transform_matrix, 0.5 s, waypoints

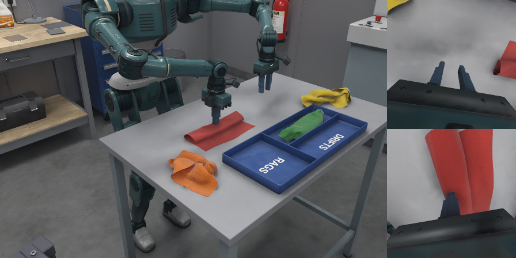R 436 7 31, -1 1 -100, 100 0 -1, 0. L 443 285 83, 1 0 -100, 1 -100 0, 34. Base. Camera 1268 -837 665, -65 57 -49, 67 75 -2
right matrix: 0.002 1.000 -0.011 0.436 1.000 -0.002 0.010 0.007 0.010 -0.011 -1.000 0.031; gripper: 0.000
left matrix: 1.000 0.006 0.011 0.443 0.007 -1.000 -0.002 0.285 0.011 0.002 -1.000 0.083; gripper: 0.034
base: 0.000 0.000 0.000

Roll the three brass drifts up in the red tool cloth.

right matrix: 0.002 1.000 -0.011 0.447 1.000 -0.002 0.010 0.006 0.010 -0.012 -1.000 0.029
left matrix: 1.000 0.007 0.010 0.443 0.007 -1.000 -0.002 0.285 0.010 0.003 -1.000 0.082
